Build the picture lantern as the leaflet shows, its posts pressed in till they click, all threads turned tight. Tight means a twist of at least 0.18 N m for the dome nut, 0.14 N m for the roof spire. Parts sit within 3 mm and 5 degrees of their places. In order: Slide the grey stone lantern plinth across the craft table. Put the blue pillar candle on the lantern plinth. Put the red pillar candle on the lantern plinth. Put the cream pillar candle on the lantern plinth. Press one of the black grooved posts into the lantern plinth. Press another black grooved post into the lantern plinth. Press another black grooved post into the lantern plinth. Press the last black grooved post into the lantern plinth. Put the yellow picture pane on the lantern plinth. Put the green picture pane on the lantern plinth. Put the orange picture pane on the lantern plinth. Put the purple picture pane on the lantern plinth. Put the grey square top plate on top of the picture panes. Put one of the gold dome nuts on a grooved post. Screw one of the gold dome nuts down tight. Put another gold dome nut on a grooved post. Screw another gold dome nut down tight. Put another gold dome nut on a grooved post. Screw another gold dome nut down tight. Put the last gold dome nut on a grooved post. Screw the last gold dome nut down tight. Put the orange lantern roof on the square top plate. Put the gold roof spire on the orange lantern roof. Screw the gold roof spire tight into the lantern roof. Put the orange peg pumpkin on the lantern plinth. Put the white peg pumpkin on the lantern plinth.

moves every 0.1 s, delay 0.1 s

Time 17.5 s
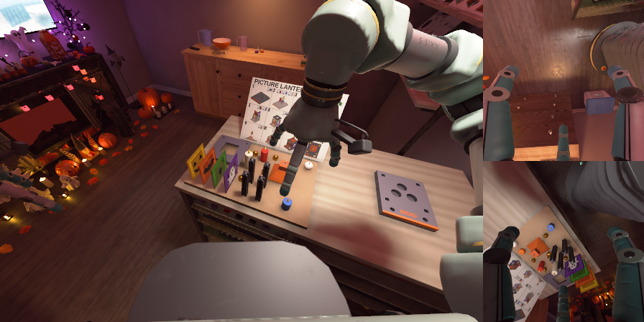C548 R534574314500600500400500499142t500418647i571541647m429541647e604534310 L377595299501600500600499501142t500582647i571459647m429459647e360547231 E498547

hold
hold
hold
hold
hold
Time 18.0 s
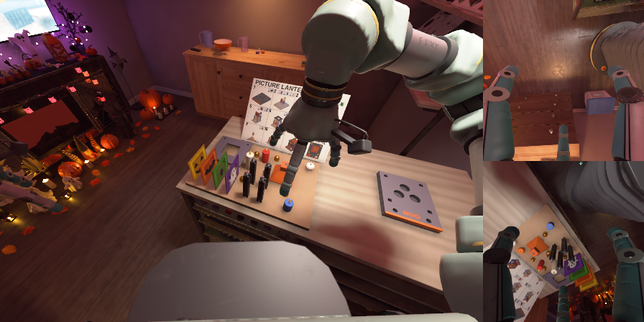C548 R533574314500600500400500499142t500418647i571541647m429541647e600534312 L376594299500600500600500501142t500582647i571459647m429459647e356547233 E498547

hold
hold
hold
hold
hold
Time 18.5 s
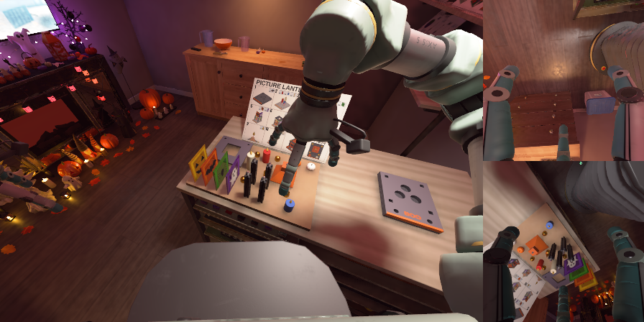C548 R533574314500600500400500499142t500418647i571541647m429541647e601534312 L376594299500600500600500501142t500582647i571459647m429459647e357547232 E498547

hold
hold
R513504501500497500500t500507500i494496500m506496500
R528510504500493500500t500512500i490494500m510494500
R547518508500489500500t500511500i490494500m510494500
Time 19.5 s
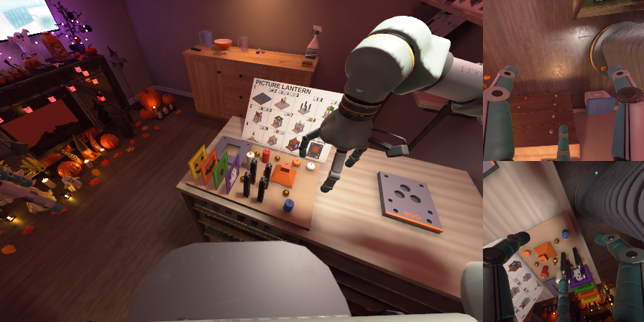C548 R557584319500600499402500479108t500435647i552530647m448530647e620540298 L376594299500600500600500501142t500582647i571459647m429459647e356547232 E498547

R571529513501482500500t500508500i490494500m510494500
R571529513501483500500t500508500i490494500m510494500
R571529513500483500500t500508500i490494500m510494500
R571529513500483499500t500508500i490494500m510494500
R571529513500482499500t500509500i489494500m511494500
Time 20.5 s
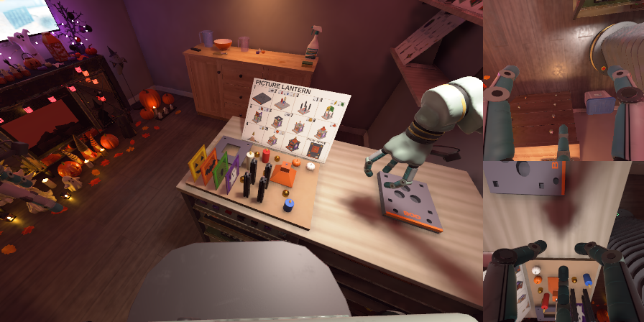C548 R611607329499600499423499437047t500463647i525514647m475514647e642551266 L376594299500600500600500501142t500582647i571459647m429459647e356547233 E498547

R569532512501482499500t500503499i493496498m507496498
R568533512501483499500t500511496i483490493m517490493
R567536512501483499500t500503499i496498499m504498499
R566538512500483499500t500512497i490494496m510494496
R564540512500482500500t500498502i509505503m491505503
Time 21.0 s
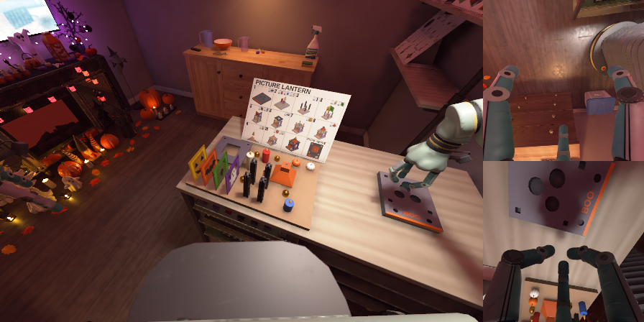C548 R638621334499600500439499420021t500476645i514508644m486508644e643554264 L376594299500600500600500501142t500582647i571459647m429459647e356547233 E498547

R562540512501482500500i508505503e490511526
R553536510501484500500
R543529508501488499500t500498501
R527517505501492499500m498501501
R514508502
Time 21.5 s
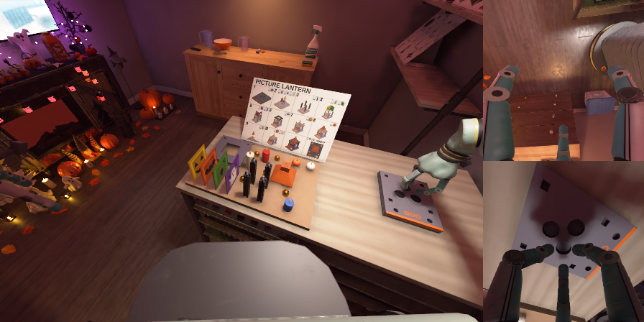C548 R659635338499600499457499410034t500474646i521513647m479512646e639558272 L375594299500600500600500501142t500582647i571459647m429459647e356547232 E498547

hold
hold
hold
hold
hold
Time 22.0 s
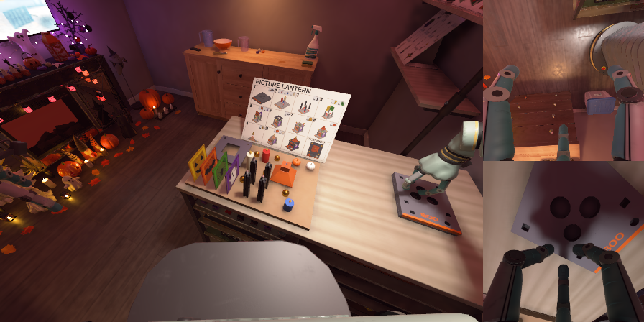C548 R662636338500600500460499408035t500474647i522513647m478513647e638560275 L376594299500600500600500501142t500582647i571459647m429459647e356547233 E498547

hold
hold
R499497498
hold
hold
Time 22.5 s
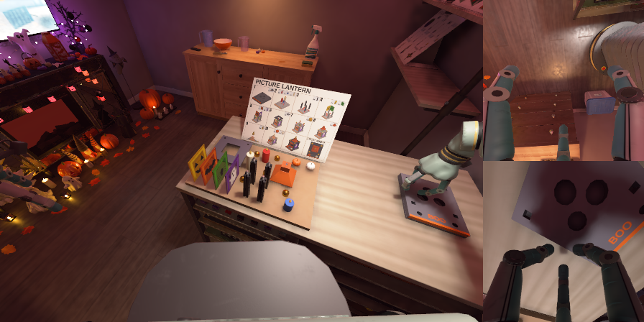C548 R662636338500600500460499408035t500474647i522513647m478513647e638560274 L376594299500600500600500501142t500582647i571459647m429459647e356547233 E498547

hold
R500499499
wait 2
R511498497
R524496494500501500500
R538495490500502500500
R545495489500503500500
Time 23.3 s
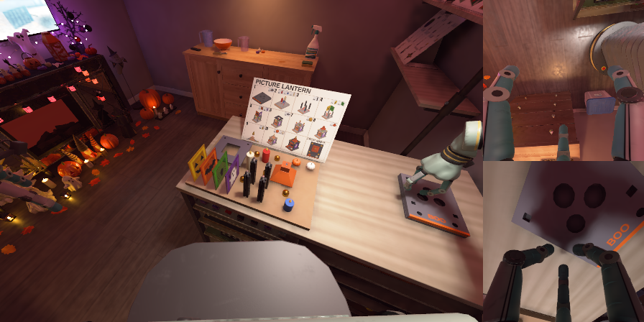C548 R664636338500600500459499409035t500474647i522513647m478513647e638560275 L376594299500600500600500501142t500582647i571459647m429459647e356547233 E498547

R542496489
R537496491
R527496493501501499500
R516497495
hold
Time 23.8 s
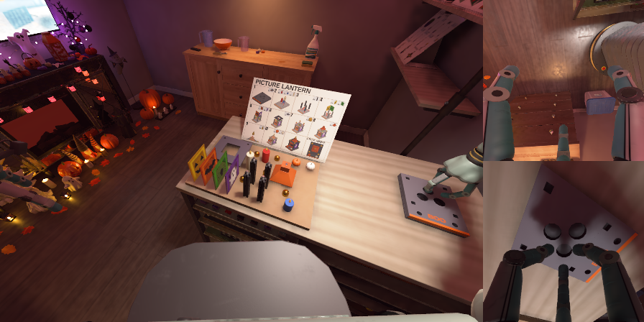C548 R679635334499600500457499410035t500474647i522513647m478513647e632563284 L375594299500600500600500501142t500582647i571459647m429459647e356547233 E498547

hold
hold
hold
hold
R498507498e487512514
R498509498e486513515
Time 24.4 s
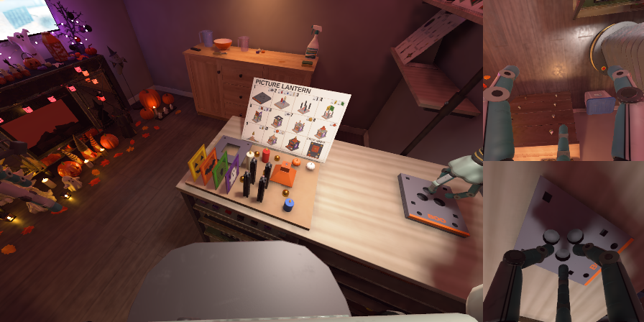C548 R682634334500600500457500410035t500474647i522513647m478513647e631564286 L375594299500600500600500501142t500582647i571459647m429459647e356547233 E498547

hold
hold
hold
R499499498
hold
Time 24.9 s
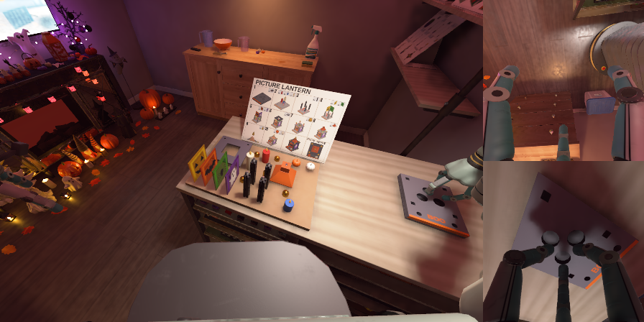C548 R681638333500600500457500410035t500474647i522513647m478513647e627568290 L376594299500600500600500501142t500582647i571459647m429459647e356547232 E498547

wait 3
R498498497e506498494
R498498495e513494486 B502500500
R498498493e519491477 Le501502501 B505499500
R498498491 B508499500
R497500489 B510498499
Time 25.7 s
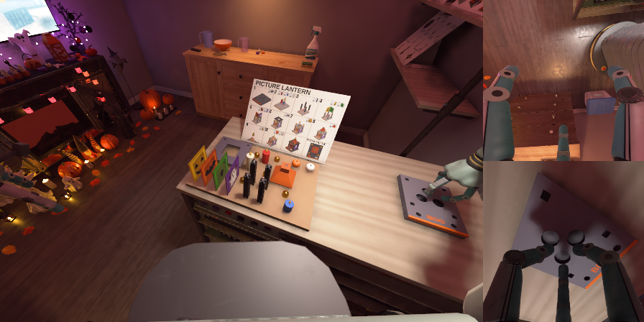C548 R681638333500600500456500410035t500474647i522513647m478513647e630567286 L376595299500600500600500501142t500582647i571459647m429459647e356547233 E498547

R497500486 B512498499
R496498484 B513498499
R496499481 B514498499
R496498480 B515498499
R496498479 B516498499
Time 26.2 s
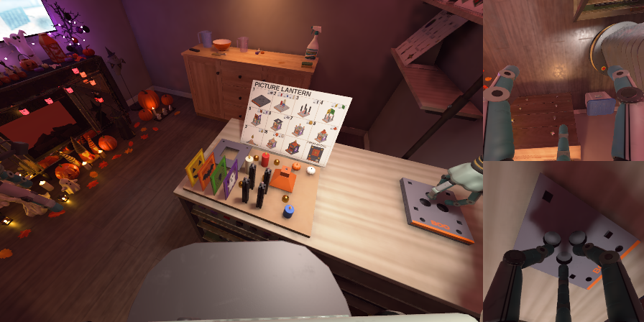C548 R680638328500600500457500410035t500474647i522513647m478513647e638563274 L375594299500600500600500501142t500582647i571459647m429459647e356547232 E498547

R496498481 B516498499
R496498482 B515498499
R497498483 B514498500
R497498483 B512498500
R497498485 B510498499
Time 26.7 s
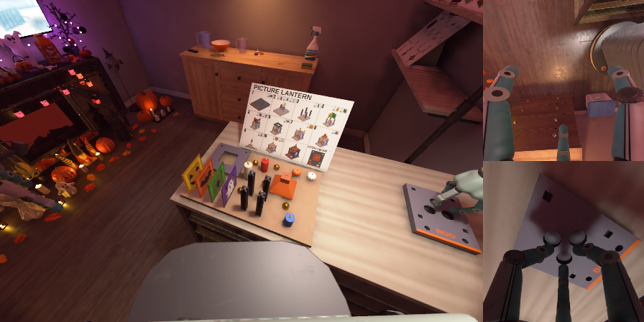C548 R679638321500600500457500410035t500474647i522513647m478513647e642560263 L375594299500600500600500501142t500582647i571459647m429459647e356547232 E498547

R497499488 B508499499
R498499490500499500500 B506499500
hold
hold
hold
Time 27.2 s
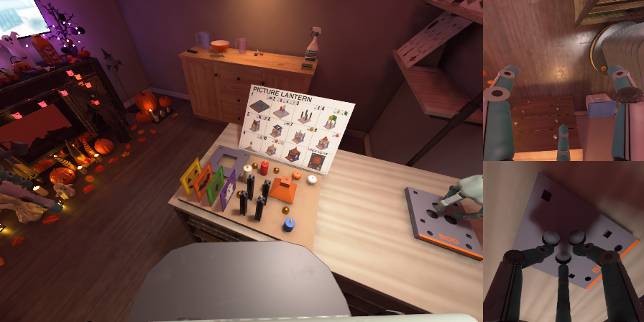C548 R678638317500600500457500410035t500474647i522513647m478513647e644560258 L375594299500600500600500501142t500582647i571459647m429459647e356547232 E498547

hold
hold
hold
R500507500
R500515500
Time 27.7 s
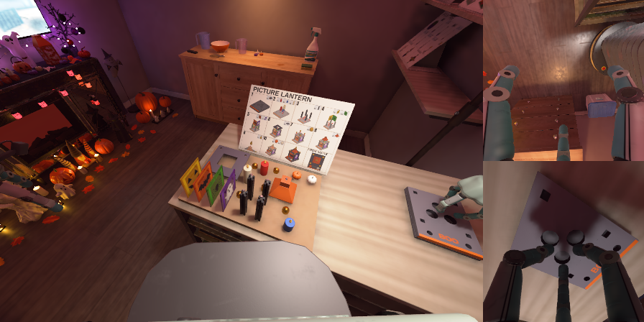C548 R678638317500600500457500410035t500474647i522513647m478513647e644560258 L375594299500600500600500501142t500582647i571459647m429459647e356547233 E498547

R500520500
R500520500t500504500i496497500m504498500
R500517500t500505500
R500514499t500505500i495497500m505497500
R500510499t500505500i495497500m505497500
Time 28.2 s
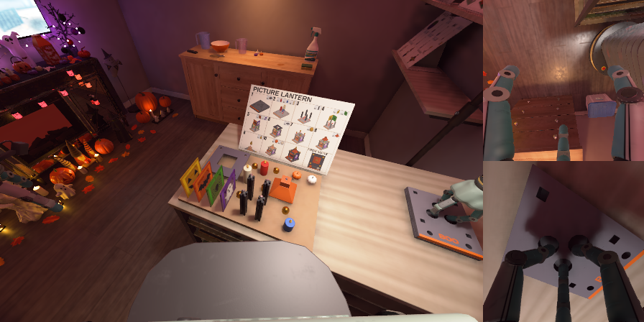C548 R678644317500600500457500410029t500477647i519511647m480511647e643562261 L375594299500600500600500501142t500582647i571459647m429459647e356547233 E498547

Rt500505500i495497500m505497500
Rt500505500i499500500m505497500
Rt500501499i497498499m502499499
Rt500508495i487493493m511494493
R499501499t500516491i477487486m520488487
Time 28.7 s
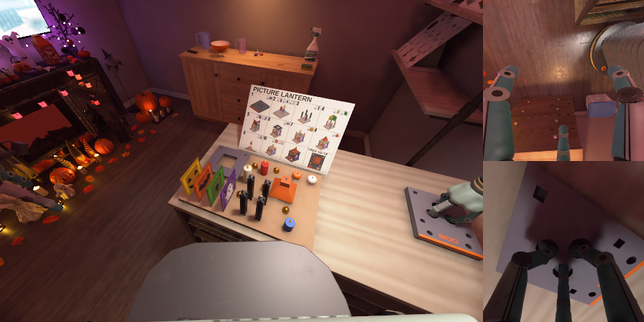C548 R679647317500600500457500410021t500482647i517510647m485509647e643563262 L376594299500600500600500501142t500582647i571459647m429459647e356547233 E498547

Rt500521489i472484481m526485482
Ri473485482
Rm525486483
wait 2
R489499497
R479499495
R465499493
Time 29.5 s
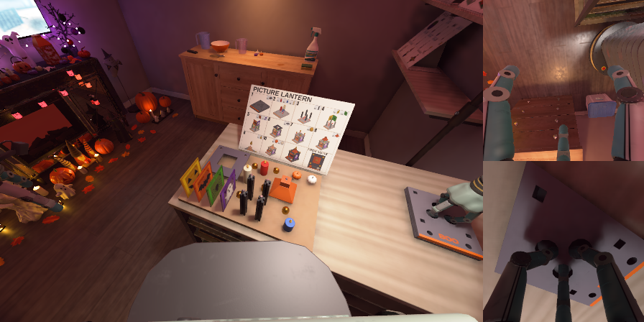C548 R678647317501600500457500410018t500483646i515508646m486508646e643563261 L376594299500600500600500501142t500582647i571459647m429459647e356547233 E498547

R453499491t500521489m523488485
R443499489m523488483
R439499488
R439499488
R440499488
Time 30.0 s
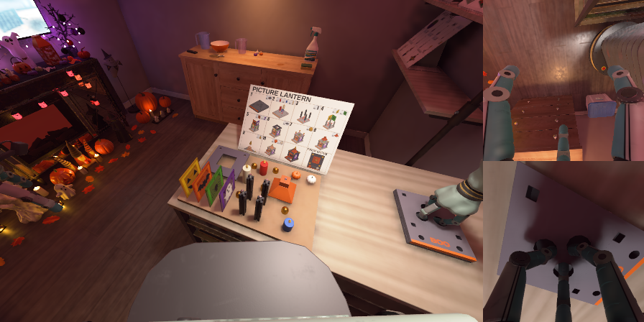C548 R664647315502600501457502410018t500481646i518505646m489507645e645560252 L375594299500600500600500501142t500582647i571459647m429459647e355547233 E498547

R441499488m521486484
R442499488m519486485
R441499487m520487485
R440499487
R440499487
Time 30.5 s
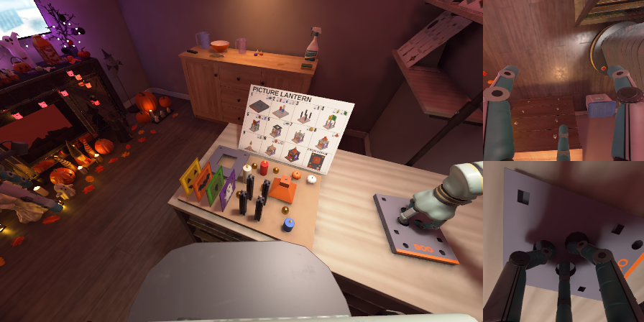C548 R645647311502600501457502410018t500480647i520502646m491507644e646559246 L375594299500600500600500501142t500582647i571459647m429459647e355547233 E498547

R440500487
R441500487
R442500487
R446499488
R453499489
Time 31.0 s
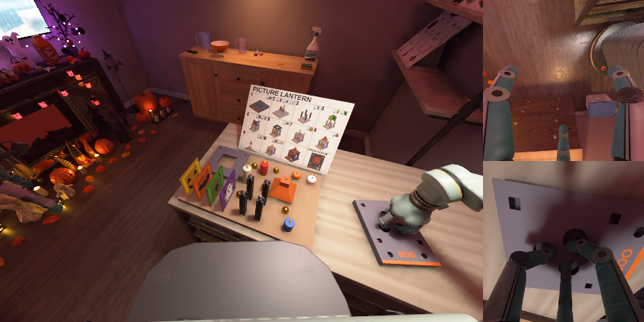C548 R625647308502600501457502410019t500481647i523499646m495508643e646559247 L375594299500600500600500501142t500582647i571459647m429459647e356547233 E498547

R467499492
R479499494
hold
hold
hold
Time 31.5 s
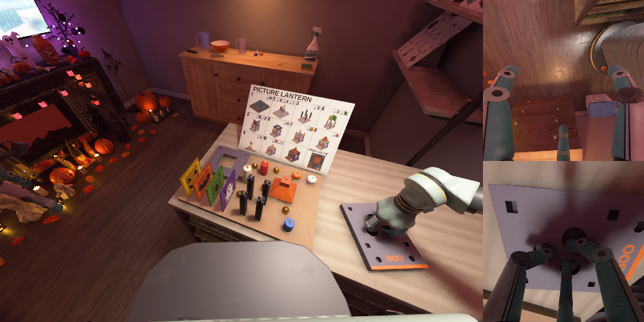C548 R614647306501600501457501410019t500481647i523499646m496509643e646560249 L375594299500600500600500501142t500582647i571459647m429459647e356547233 E498547

hold
R499498499500500500500
hold
Rm514484487
hold
R499498499500500500500
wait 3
Rt500520489i467493482m515485487
R497499498500500501500t500510496i484495494m507492495
R496499497500501502500t500499500i500500501m500500501
R495499497t500498500i501501500m498501500
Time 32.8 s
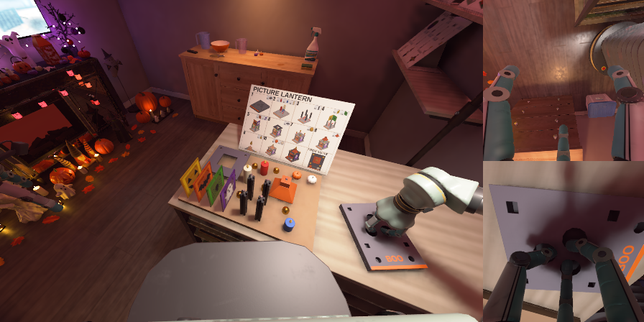C548 R614647306502600500458501409019t500481646i523499646m495510643e646560250 L375594299500600500600500501142t500582647i571459647m429459647e356547233 E498547

R496497497t500498500i501502500m497502500
R497488498t500498500i501504500m496502500
R497475500t500500499i498503500
R491460509t500492499i503510500m487505502
R483452519t500491499i501515499m484504502
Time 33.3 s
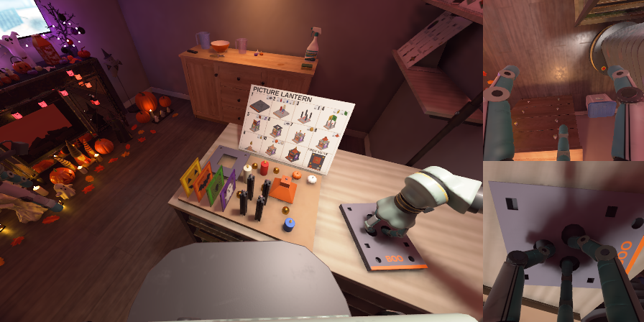C548 R613645306500600500457500410028t500477647i529500647m492512644e646560249 L375594299500600500600500501142t500582647i571459647m429459647e356547233 E498547

R476450530t500493500i501513500m485503502
R471452537i499508500m490501502
R469454541
R467455543i499501500m497500501
R467456542
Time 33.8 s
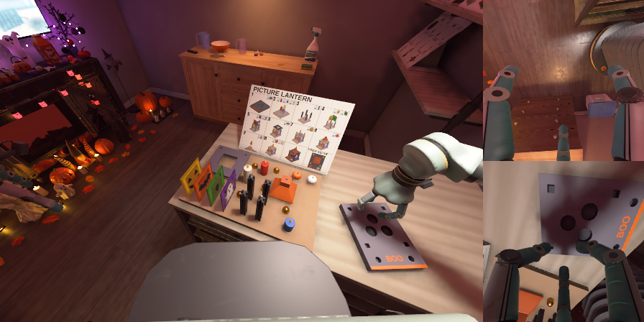C548 R605627317500600500457500410045t500469647i528515647m475515646e644559258 L376594300500600500600500501142t500582647i571459647m429459647e356547233 E498547

R466456542
R466456542e475484554
R466457542
R466457543
R467460542
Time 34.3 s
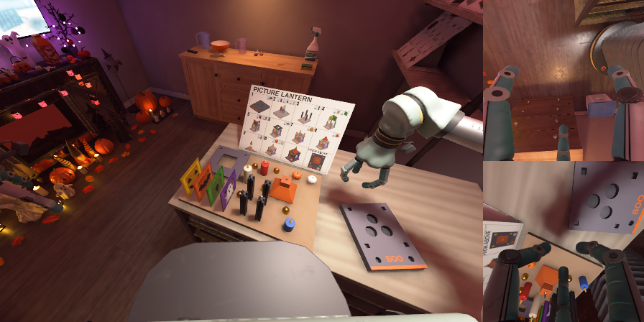C548 R592611334500600500457500410046t500469647i527515647m474515647e636555278 L376594299500600500600500501142t500582647i571459647m429459647e356547232 E498547

R470468538
R475477531
R484487519
hold
R498497503
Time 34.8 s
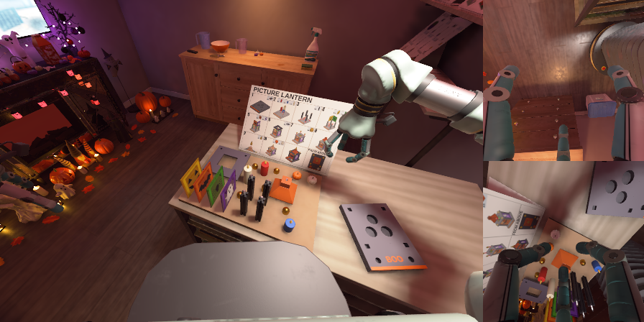C548 R582599348500600500457500410046t500469647i527515647m474515647e626549293 L376595299500600500600500501142t500582647i571459647m429459647e357547232 E498547

hold
hold
hold
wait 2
R501499498
R502499498
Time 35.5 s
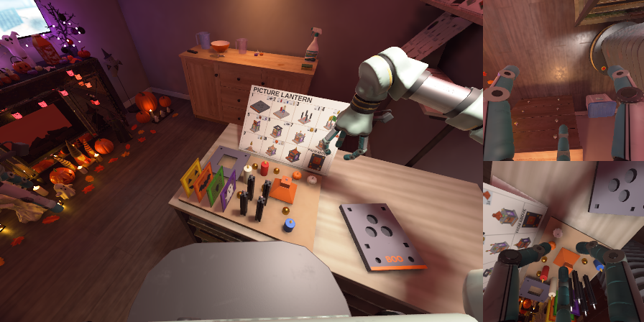C548 R581599349500600500457500410046t500469647i527515647m474515647e625549294 L376595299500600500600500501142t500582647i571459647m429459647e356547232 E498547

hold
hold
hold
hold
B500503500
B500513500
